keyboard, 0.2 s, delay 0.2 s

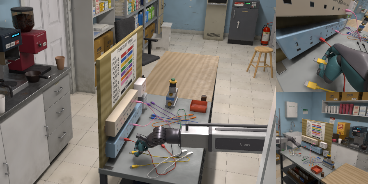R 3 986 1454, -46 88 -7, -10 3 99, 0, tips 18 36 103, 19 60 104, 7 32 69, -8 29 64, -17 31 56. Base. Camera 1028, 1 40 92, 100 -2 0

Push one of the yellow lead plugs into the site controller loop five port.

> d3 r15 w16
